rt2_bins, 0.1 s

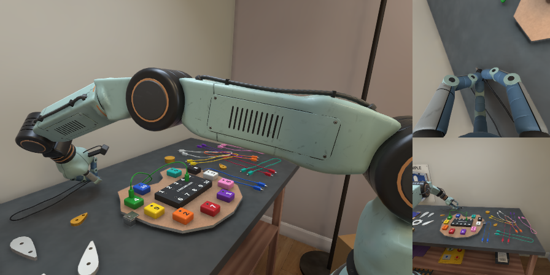R 711 5 803, 25 -61 -75, -28 70 -66, 2, tips 0 -6 143, 12 2 144, -9 2 144. Base. Camera 32 391 1143, 53 -80 -27, -83 -56 3

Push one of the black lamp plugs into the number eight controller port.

0 128 128 132 128 128 128 204 128 127 129 128 128 128 128 128 129 128 128 128
